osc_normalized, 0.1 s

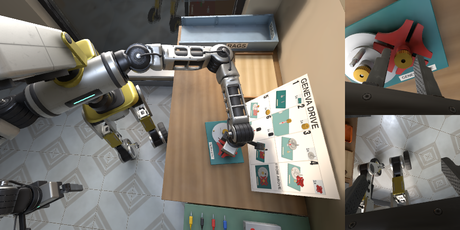R 344 -211 235, 0 0 -100, 0 -100 0, 110. L 426 420 71, -1 0 -100, 52 -86 -1, 35. Base. Camera 497 197 824, -39 8 -92, 42 90 -10

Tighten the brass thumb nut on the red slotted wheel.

[0.000, 0.000, 0.000, 0.000, 0.000, 0.000, -1.00, -0.005, 0.004, 0.000, 0.000, -0.001, 0.320, 0.36, 0.000, 0.000, 0.000]
